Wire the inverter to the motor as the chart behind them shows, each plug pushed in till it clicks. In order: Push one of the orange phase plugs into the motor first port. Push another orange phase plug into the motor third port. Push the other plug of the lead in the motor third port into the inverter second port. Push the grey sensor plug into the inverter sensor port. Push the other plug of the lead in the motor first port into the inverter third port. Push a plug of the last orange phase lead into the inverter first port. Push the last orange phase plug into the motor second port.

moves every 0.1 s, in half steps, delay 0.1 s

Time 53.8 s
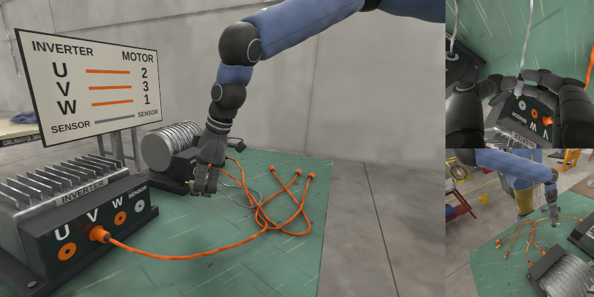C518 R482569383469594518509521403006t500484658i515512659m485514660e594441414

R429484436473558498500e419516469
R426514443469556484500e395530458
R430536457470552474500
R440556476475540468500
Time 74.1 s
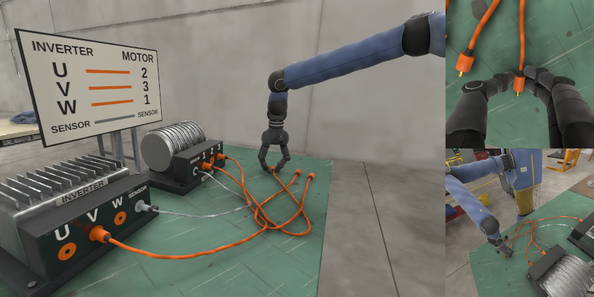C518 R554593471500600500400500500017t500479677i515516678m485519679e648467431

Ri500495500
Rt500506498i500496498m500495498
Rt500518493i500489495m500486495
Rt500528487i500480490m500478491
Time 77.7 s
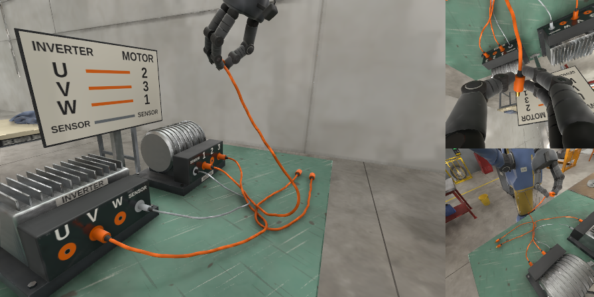C518 R497490398459586530423485438012t500481676i515512677m485518678e638403402

R425518408497484502500
R427526407498484504500
R427534407498486504500e423510490
R431548414499486503500e420514489
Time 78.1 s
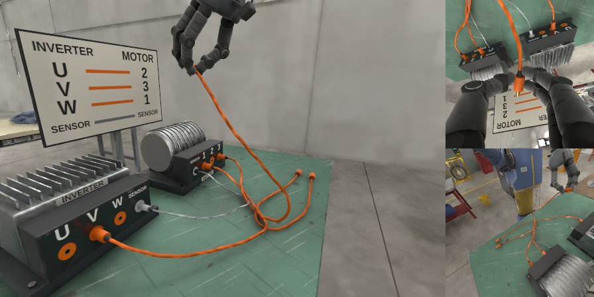C518 R482495379454586524430483430012t500481676i515512677m485518678e621404401

R432558420499484503500e419522492
R439576430499484503500
R444586438501486502500
R451596448503486501500e422550504
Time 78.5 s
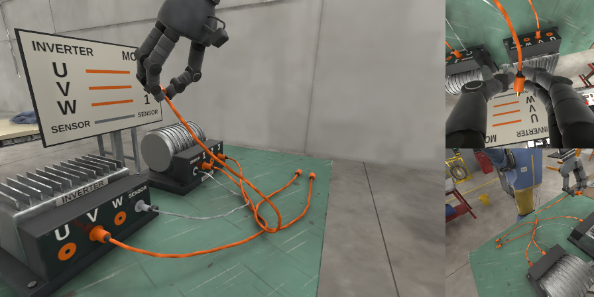C518 R468509364452585520438482423012t500481676i515512677m485518678e603407398

R458604456503486501500e428552506
R465610468503486501500e435560510
R472614475504486500500e439566512
R477616486501486487500e435568506
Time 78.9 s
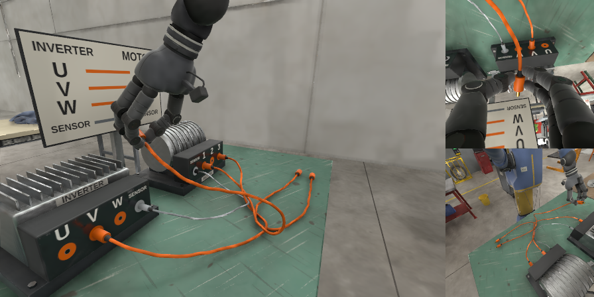C518 R459531356450585517446485417012t500481676i515512677m485518678e587417398

R480616494497488473500e429564496
R480616498492488458500e413562479
R482616502486488445500e394566460
R483608503485490443500e391568451
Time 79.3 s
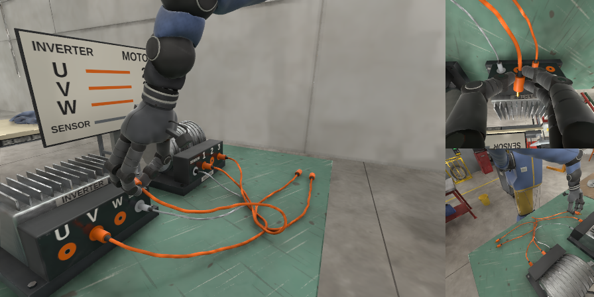C518 R455556355470595510451493413012t500481676i515512677m485518678e571429396

R487596501486494452500e399568448
R491576501492498469500
R496554500495500484500
R500528500500500496500
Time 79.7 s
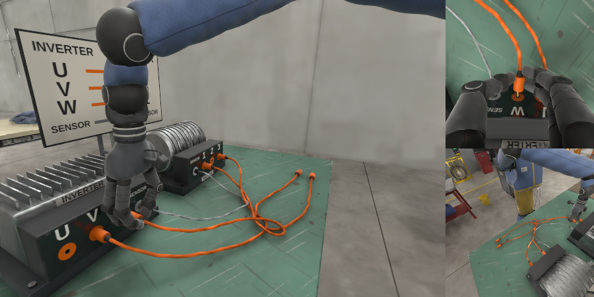C518 R453575355499600500454500411012t500481676i515512677m485518678e551442386

hold
hold
hold
R499498498
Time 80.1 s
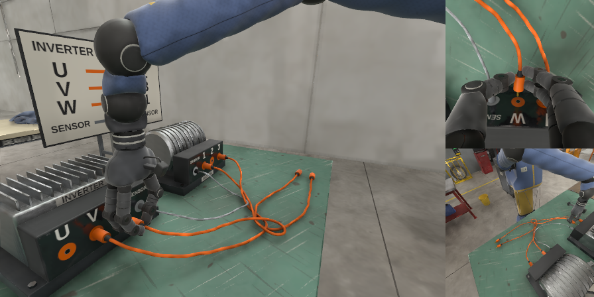C518 R453578355499600500454500411012t500481676i515512677m485518678e549445386

R496498500
R492498503500498500500
R489498502499496498500
R491500501
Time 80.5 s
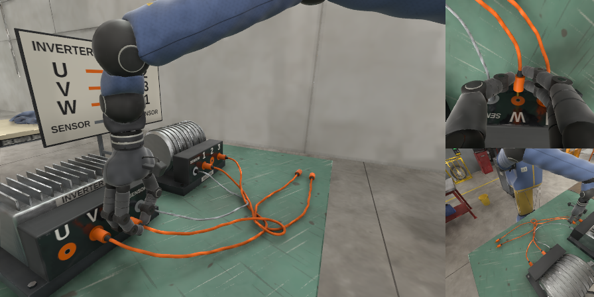C518 R452578356500600500455500411012t500481676i515512677m485518678e549445385

R491500501502498499500
R489498502
R489496502500498500500
R491498501
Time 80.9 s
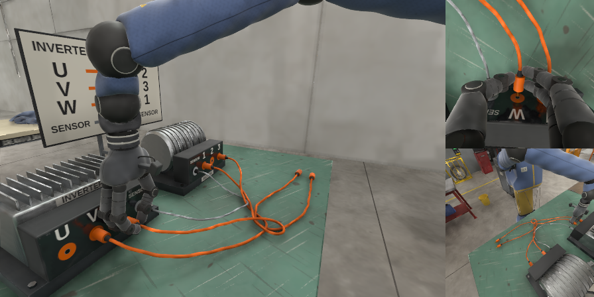C518 R450578357500600500456500410012t500481676i515512677m485518678e547446384

R492498503
R490498504
R490496504
R489498502
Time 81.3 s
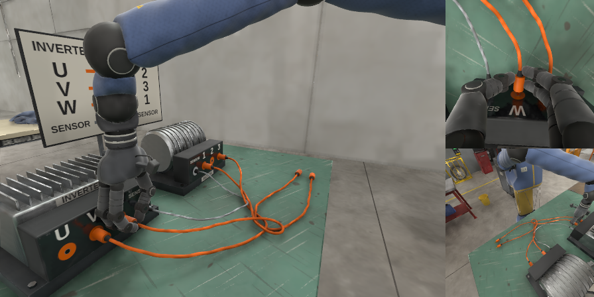C518 R448578358500600500457500410012t500481676i515512677m485518678e546446383

R489498502
R488498503
R488498503
R488498503
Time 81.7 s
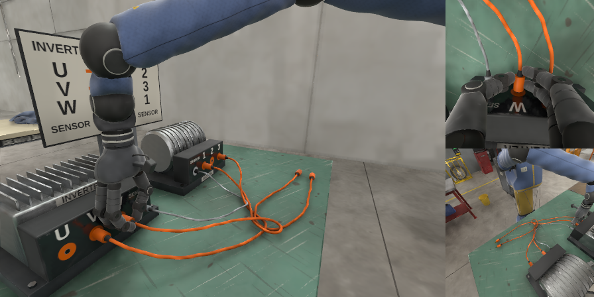C518 R447578359501600500457500410012t500481676i515512677m485518678e545447382

R486498504
R486498504
R486498504
R488498503
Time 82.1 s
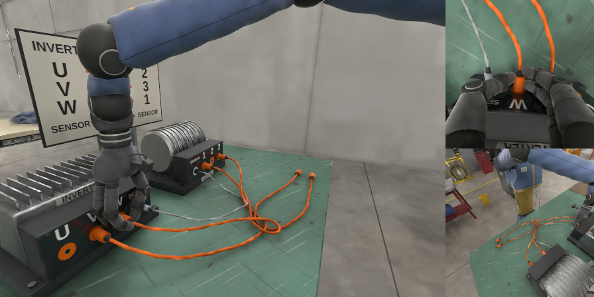C518 R445578360501600499457500410012t500481676i515512677m485518678e544448381

R491496501
R496496498
R501498497e502496499
R502498496
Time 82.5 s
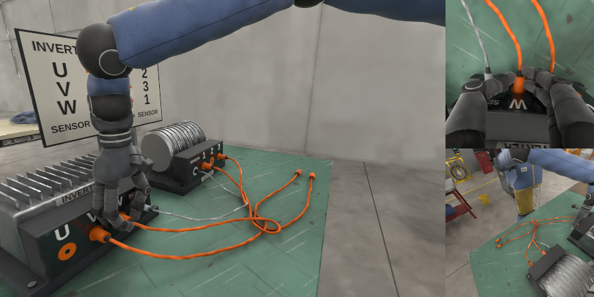C518 R445578360501600500457500410012t500481676i515512677m485518678e544448381

hold
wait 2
Rt500525488i500482491m500480491
Rt500511495i500495496m500492496
Rt500495500i500511500m500506500
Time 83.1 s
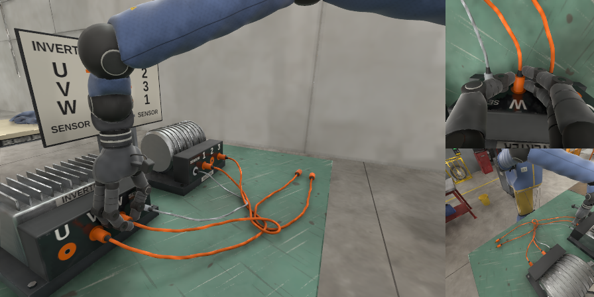C518 R445578360500600500457500410012t500481676i515513677m485518678e544447381

Rt500489501i500516501m500511501
Rt500487501i500517501m500512500
Rt500491501i500509501m500508501
Rt500497500m500503500
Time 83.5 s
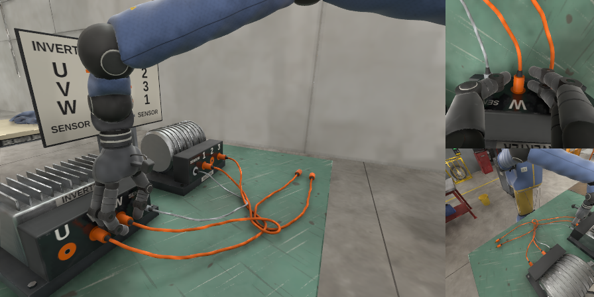C518 R445578359500600500457500410037t500469676i515529678m485528678e544447381

Rt500501500
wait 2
R504484495501500502500
R511460491503500505500
R528442485507500515500
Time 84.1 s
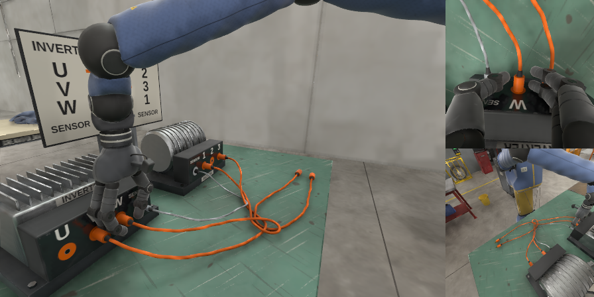C518 R445578359500600500457500410038t500469676i515530678m485530678e545446382

R551436475509502530500
R570442472512504542500e607454575
R585460491513514546500e617466580
R592478510511522550500e618488581
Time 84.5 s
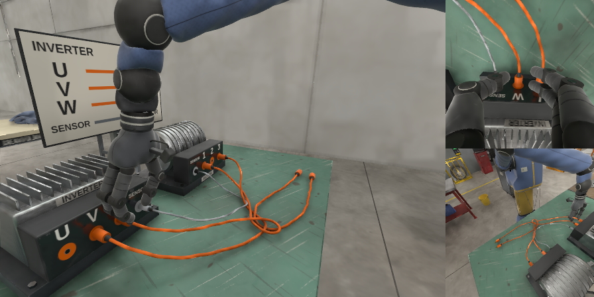C518 R454566356481598507456498410038t500469676i515530678m485530678e561436392

R594492535506526543500e618506581
R594496554503528534500e609514571
R589500569498530520500e599514558
R589502576495532508500e592512548
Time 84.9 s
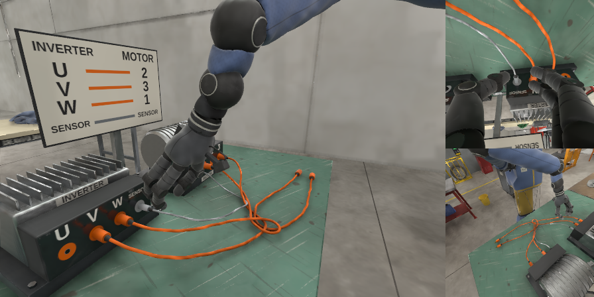C518 R473563362455587518443487419038t500469676i515530678m485530678e584434407

R585500579494532502500e588510541
R584500577493532500500e588510539
R583500578494530502500e591510535
R584502580494530502500e593512531
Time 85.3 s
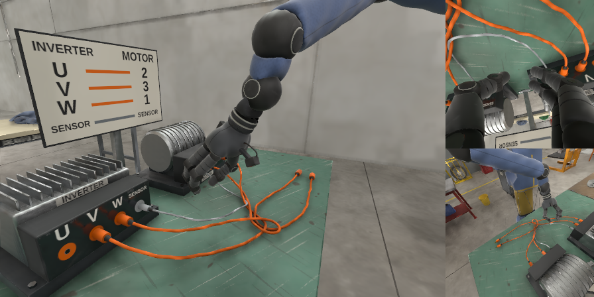C518 R491563379456586525426481435038t500469676i515530678m485530678e604436416

R583500578494532502500e594514528
R585500579494532502500e594516525
R584500577495532503500e595518523
R584500577497532502500
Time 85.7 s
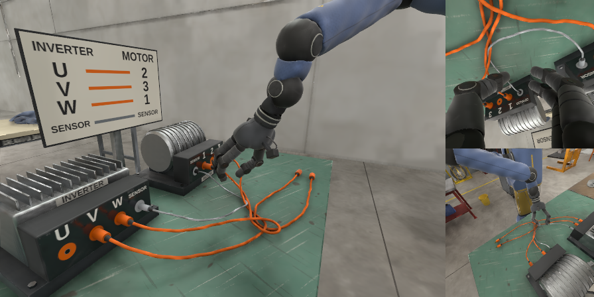C518 R509564396460587530414476454038t500469676i515530678m485530678e624438421

R584500577497532502500e602548526
R583498578497532502500e606558525
R584500580496532505500e604548515
R584500580498532504500e599532506
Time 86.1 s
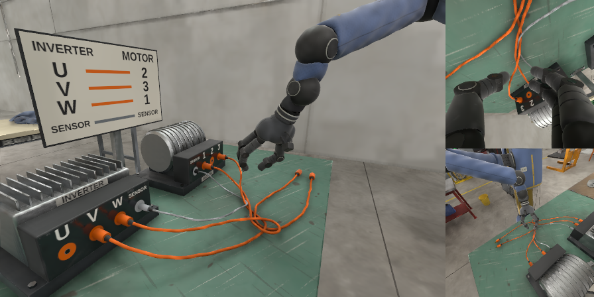C518 R527564412465587535407473475038t500469676i515530678m485530678e645446426

R584500577498532504500e595530501
R584500577498532504500e593530498
R584500577499532506500e594534495
R581498576497532507500e597556496
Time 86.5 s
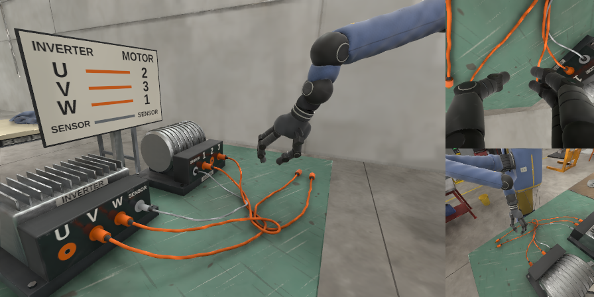C518 R545565429470587540405469498038t500469676i515530678m485530678e666452426

R583502578487532499500e585558496
R583504582473532491500e560538493
R577512581460532482500e528514496
R573526577451532479500e494500502
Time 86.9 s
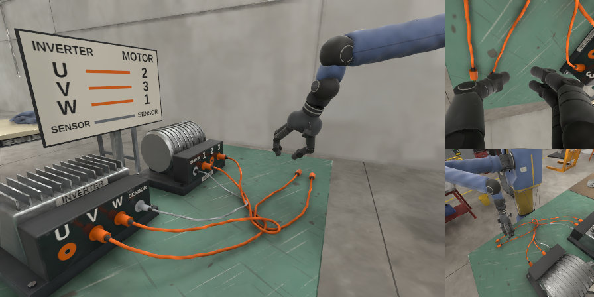C518 R560566444477589539407468519038t500469676i515530678m485530678e683461425

R564538568451530479500e469496508
R554546558458528482500e463506512
R541546543472522489500e470518512
R529538527487512494500
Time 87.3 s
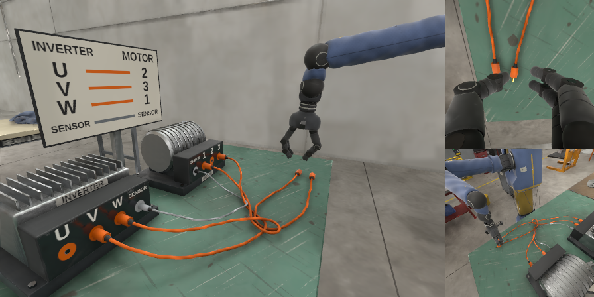C518 R577574460497600507412494548038t500469676i515530678m485530678e680461426

R516520511496506498500
hold
hold
R499496498
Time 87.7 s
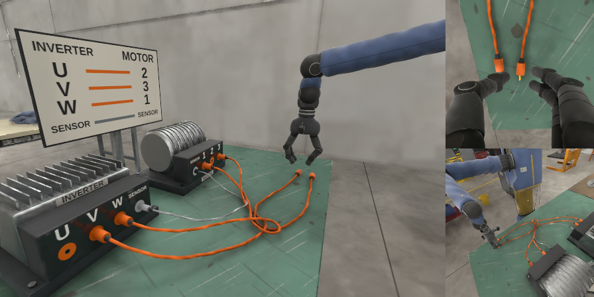C518 R581580464500600500416500554038t500469676i515530678m485530678e678463427

hold
hold
R500496500
hold
hold
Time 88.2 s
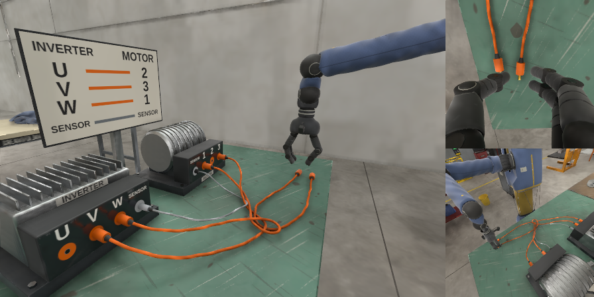C518 R581580464500600500416500554038t500469676i515530678m485530678e678463427

hold
R494510490t500504500i500495500m500495500
R490524485500502500500
R489534483499504498500t500502500i500498500m500498500
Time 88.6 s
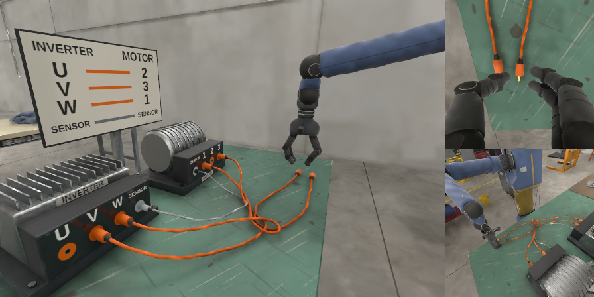C518 R580582464500600500416500554034t500471676i515528678m485528678e678464427

R493536485499504498500t500510497i500492498m500493498
R495536489t500503499i500497499m500497499
R497536492501502502500t500508498i500493498m500493499e493516504
R498526497t500496502i500503501m500502501e495512503
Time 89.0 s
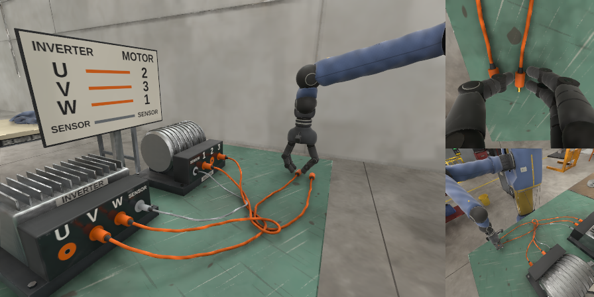C518 R579590461501600500417501556022t500478675i515522677m485522677e675467428

R501514497e492508503
R501504497m500504501
Rt500497501
Rt500496501i500503501
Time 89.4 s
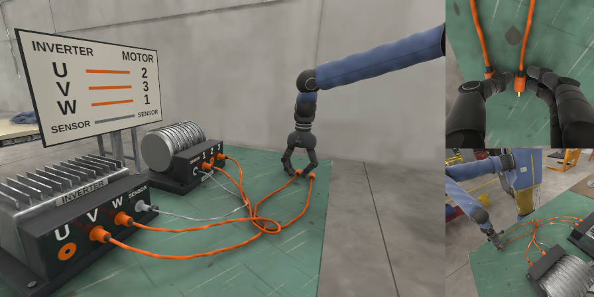C518 R578593461500600500417500556025t500476676i515523678m485524678e674468428

hold
Rt500502501i500498501m500497501
Rt500503501i500496501m500496501
Rt500504500m500495500
Rt500505500i500494500m500494500
Rt500505500i500494500m500494500
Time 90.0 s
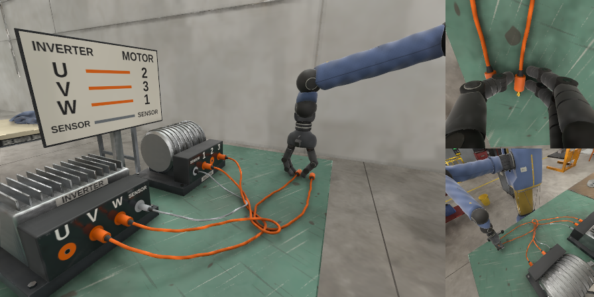C518 R578593461500600500417500556022t500477677i515522679m485522679e674468428

Rt500500499i500494500m500499500
Rt500500499i500494499
Ri500494499
Ri500499500m500499500
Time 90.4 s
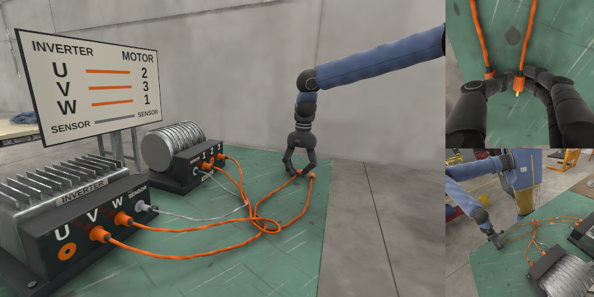C518 R578593462500600500417500556016t500478676i515515678m485519678e674468428

Rt500511497i500492497m500491497
Rt500522491i500484493m500482493
Rt500530485i500477489m500475489
hold
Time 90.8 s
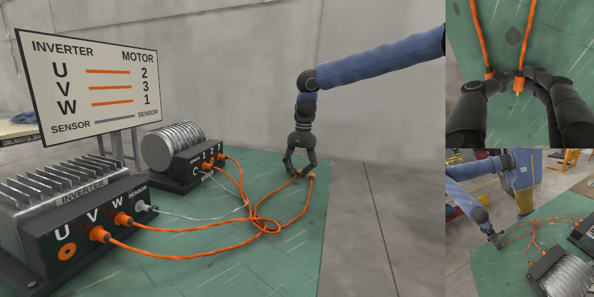C518 R578593461500600500417500556013t500480676i515513678m485518678e674468428

Rt500528486
hold
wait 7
R498474494503500501500
R497444492509498504500
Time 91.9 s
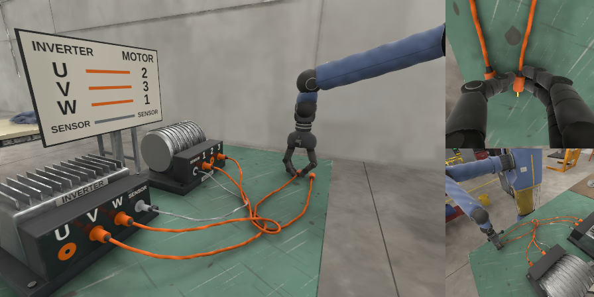C518 R578593461500600500417500556012t500481676i515513678m485517678e674468428

R494406487525492510500
R495386482542484514500e578476474
R492378477554478518500e582478469
R486382474556476517500
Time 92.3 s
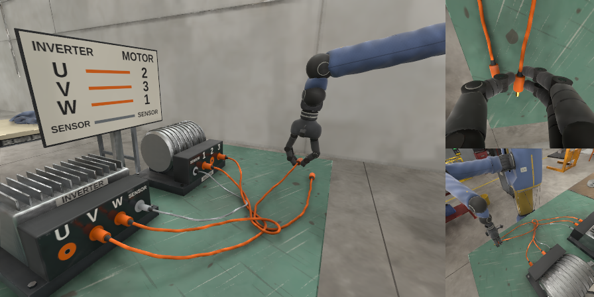C518 R578580461495599512415489552012t500481676i515513678m485517678e685464425

R478388469544478510500
R468392464531478504500
R454400453516478499500e487458494
R443410439507476496500
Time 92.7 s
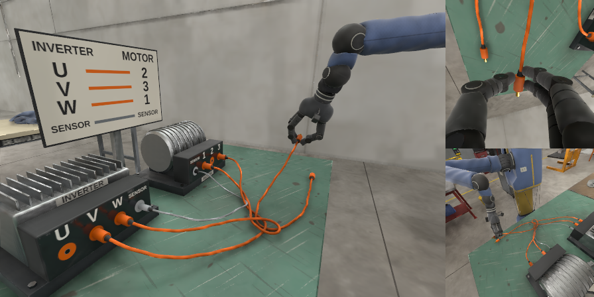C518 R574556456481588543411466530012t500481676i515513678m485517678e695460420

R433424429501476494500
R429444422500478496500e443452503
R423462416500478496500e432454505
R418476412500476496500e426460507
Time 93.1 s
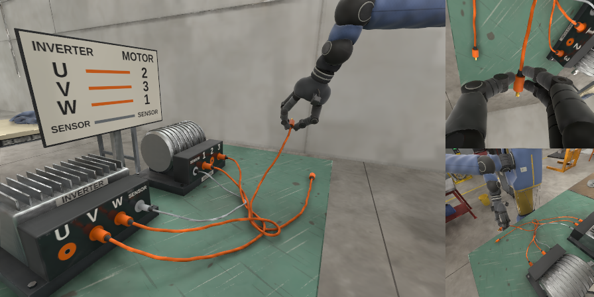C518 R561539444475586544407467513012t500481676i515513678m485517678e685448420

R417490413499476498500e428468506
R417494410499476498500e428472506
R420496411499476498500e424476503
R417498410500474500500e423480502
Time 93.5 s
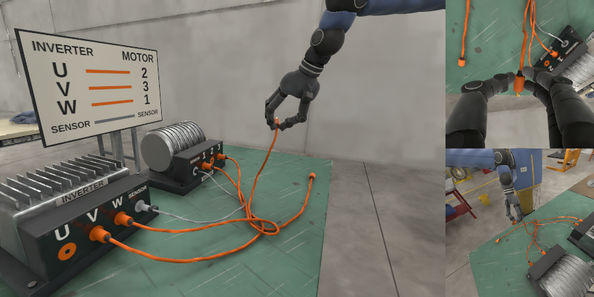C518 R544535426471587540405469497012t500481675i515513678m485517678e668439421

R417498410500474500500e419482499
R417498410500474500500e418484498
R418496412500476500500e417486496
R420498411500476500500e417488493
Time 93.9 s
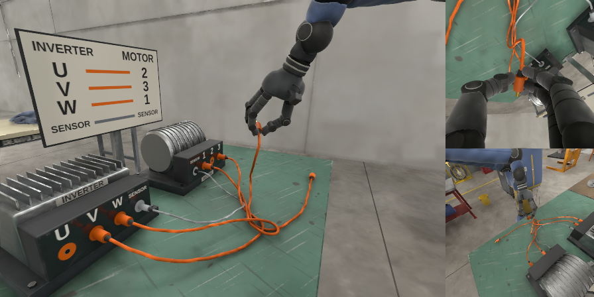C518 R527535408465587535407471480012t500481675i515513678m485517678e648432421

R420498411500476500500e415490490
R417498410501474502500e416492487
R417498410501474502500e415494485
R418498412503476501500e414496484
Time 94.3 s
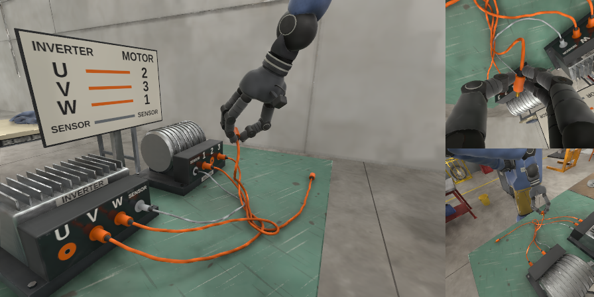C518 R507535388460587528412472462012t500481675i515513678m485517678e629428418

R418496412503476501500e413498479
R418498412503476501500e415500478
R418496412501476502500e418502476
R417498410501476502500e416504473
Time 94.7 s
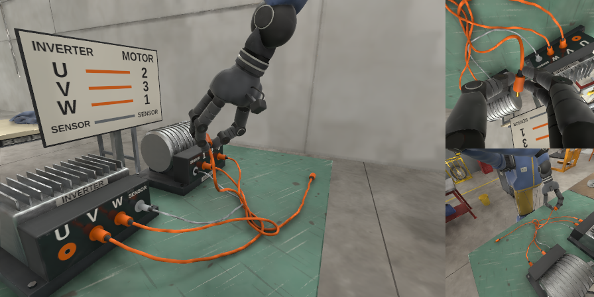C518 R490535370456587523420473447012t500481675i515513678m485517678e609425412

R417498410503476501500e417506470
R417498410504476502500e418506467
R418506415504476502500e418512467
R418516415504476502500e416518465
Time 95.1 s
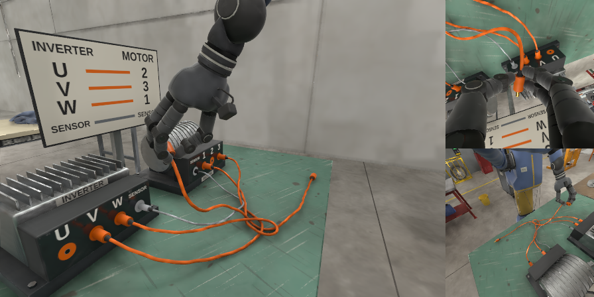C518 R472535352452586517430474434012t500481675i515513678m485517678e590425404

R418532419504476502500e415530466
R421544427504476500500e414540465
R426564440503478486500e409546461
R432580453501478471500e400550447
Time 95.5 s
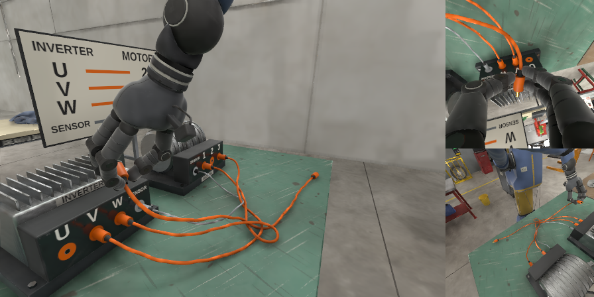C518 R457540338450586512441476423012t500481676i515513678m485518678e571429395

R441594466497478454500e391552432
R451598479495478444500e384572425
R462596489493484445500e388582424
R473590498494490454500e403578426
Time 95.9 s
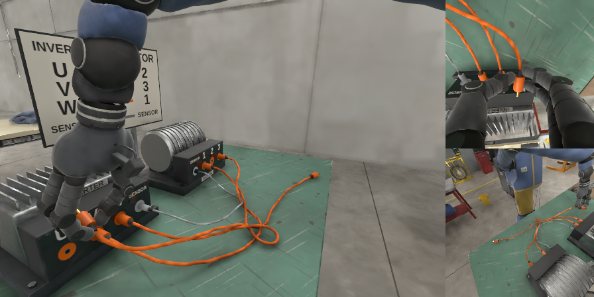C518 R443561329477597504451492413012t500481676i515513677m485517678e548440382

R484572501496496472500e434558445
R491552501499500487500
R498524501
hold
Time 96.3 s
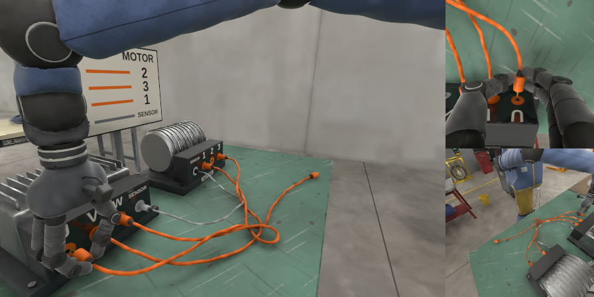C518 R439577329500600499454499411012t500481676i515513677m485517678e534452371

R502498499
hold
R499498498
R496498500500498500500
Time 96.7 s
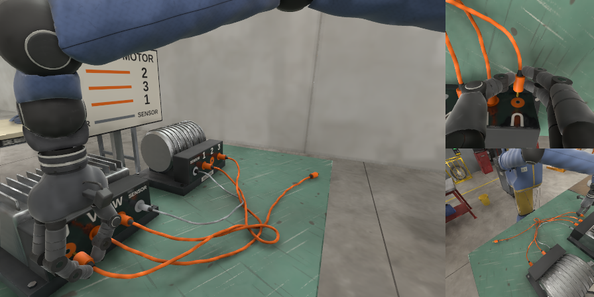C518 R439578329500600500454500411012t500481676i515513677m485517678e533453370

R494498502
R492498503502496499500
R490498504
R489496502500496500500
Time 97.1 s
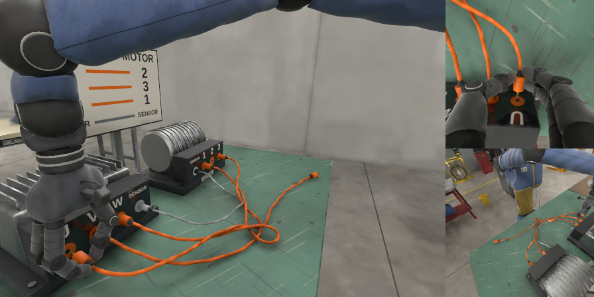C518 R438578329500600500456500410012t500481676i515513677m485517678e533453369

R490498504
R492498503
R490498504
R489498502
